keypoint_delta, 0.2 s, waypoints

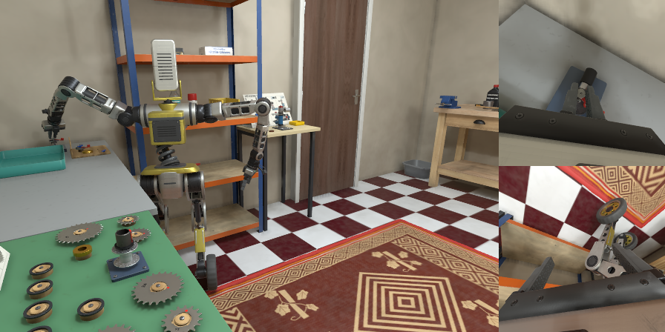R -34 642 1807, -33 94 10, -28 0 -96, 110. L -1200 337 1888, -48 77 42, 66 0 75, 16. Base. Camera 1244, 0 28 96, 100 2 0

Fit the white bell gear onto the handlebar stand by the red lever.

L500504500490500488510500512 B500500500
